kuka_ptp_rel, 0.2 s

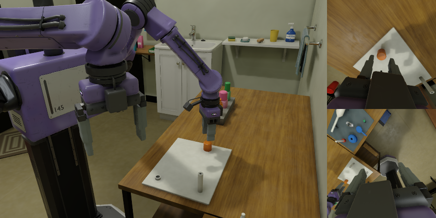R joints 138 20 50 72 102 110 -160, 556 -150 329, 0 0 -100, -36 -93 0, 94. L joints 141 -12 -23 112 49 -47 23, 459 339 78, 0 0 -100, 79 -61 0, 44. Torso joints 685. Base. Camera 921 -404 595, -62 66 -43, 74 67 -3

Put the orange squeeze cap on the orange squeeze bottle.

L: PTP_REL {A1 -2.39, A2 1.01, A3 0.77, A4 -0.47, A5 0.08, A6 2.78, A7 -1.37}
